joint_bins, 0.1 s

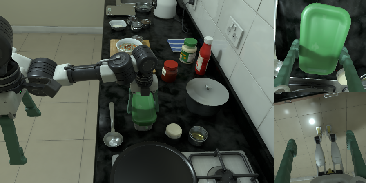R joints 155 1 -106 103 -65 37 -165, 433 12 303, 0 0 -100, 0 -100 0, 124. L joints 78 2 -7 53 19 -104 75, 758 316 70, 6 4 -100, 100 2 6, 97. Torso joints 499. Camera 640 -357 765, 10 74 -66, 100 -8 6

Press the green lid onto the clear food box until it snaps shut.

128 128 128 128 128 128 128 255 133 127 129 118 127 129 128 175 128
